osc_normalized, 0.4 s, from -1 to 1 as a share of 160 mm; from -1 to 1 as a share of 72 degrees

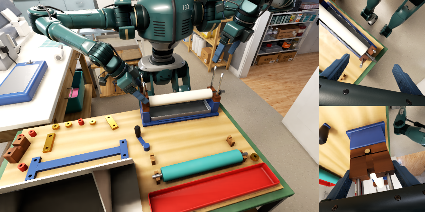R 401 -197 149, 3 58 -81, -100 6 0, 84. L 412 111 276, -23 -12 -97, -46 89 0, 94. Base. Camera 934 -265 548, -73 18 -66, 25 97 -1

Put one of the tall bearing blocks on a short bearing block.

[0.000, 0.000, -0.016, 0.000, 0.000, 0.000, -0.78, 0.000, 0.000, 0.000, 0.000, 0.000, 0.000, -0.72, 0.000, 0.000, 0.000]
